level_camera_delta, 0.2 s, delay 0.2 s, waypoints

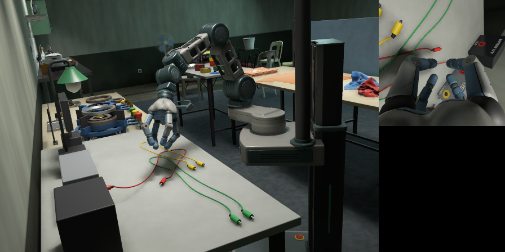R -140 381 1102, -17 78 -61, -82 -45 -35, 37, tips 0 -28 158, 28 0 157, 0 28 157, -28 0 157. Base. Camera 502, -3 29 96, 100 10 0

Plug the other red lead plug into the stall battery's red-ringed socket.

R498510508499499499499t500500500i500500500m500500500r500500500 B500500500
